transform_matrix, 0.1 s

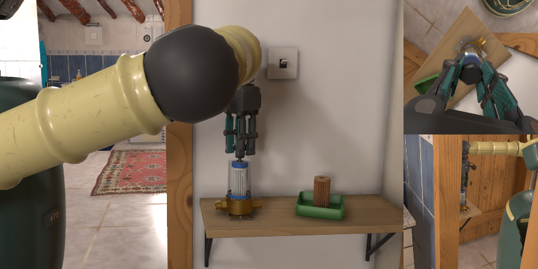R 564 241 990, 0 0 -100, -67 74 0, 32. Camera 665 -703 1194, -20 96 -18, 98 20 0
matrix: -0.743 -0.669 0.000 0.564 -0.669 0.743 -0.005 0.241 0.003 -0.004 -1.000 0.990; gripper: 0.032

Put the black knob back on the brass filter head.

matrix: -0.962 -0.273 0.002 0.564 -0.273 0.962 -0.004 0.241 -0.001 -0.004 -1.000 0.987; gripper: 0.022
